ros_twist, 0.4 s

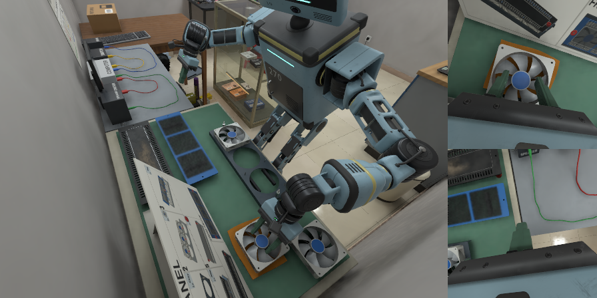R 516 -231 1010, 42 1 -91, 3 -100 0, 0. L 565 510 898, 43 5 -90, 9 -100 -1, 54. Base. Camera 788 614 1515, -36 -56 -75, -87 48 5

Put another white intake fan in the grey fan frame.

right_twist: {linear: {x: 0.000, y: 0.000, z: 0.000}, angular: {x: 0.00, y: 0.00, z: 0.00}}
right_gripper: {position: 0.000}
left_twist: {linear: {x: 0.000, y: -0.001, z: -0.008}, angular: {x: 0.00, y: 0.00, z: 0.00}}
left_gripper: {position: 0.054}
cmd_vel: {linear: {x: 0.000, y: 0.000}, angular: {z: 0.000}}
